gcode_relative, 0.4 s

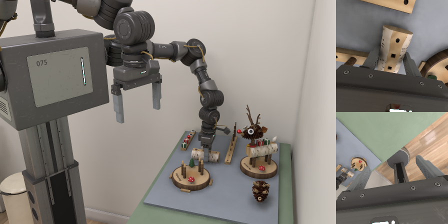R 527 4 1352, 0 0 -100, 0 -100 0, 110. L 301 583 887, 0 0 -100, 44 -90 0, 56. Base. Camera 1122 -469 1662, -66 64 -38, 70 71 -2

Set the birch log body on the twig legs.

T2 G91 G1 X0.1 Y0.3 Z10.6 A0.0 B0.0 C0.0 S43.4
